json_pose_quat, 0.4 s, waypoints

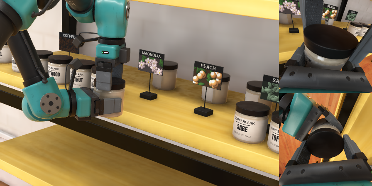R 670 61 112, 0 0 -100, 84 54 0, 82. L 673 60 60, 95 -30 0, -30 -95 0, 80. Camera -61 -823 425, 66 69 -28, 74 -67 7
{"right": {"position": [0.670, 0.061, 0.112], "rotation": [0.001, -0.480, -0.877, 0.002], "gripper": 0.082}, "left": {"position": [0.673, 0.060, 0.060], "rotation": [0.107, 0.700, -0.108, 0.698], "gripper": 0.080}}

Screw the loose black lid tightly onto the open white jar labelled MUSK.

{"right": {"position": [0.669, 0.060, 0.110], "rotation": [-0.003, -0.716, -0.698, 0.000], "gripper": 0.070}, "left": {"position": [0.673, 0.060, 0.062], "rotation": [0.107, 0.699, -0.107, 0.699], "gripper": 0.070}}
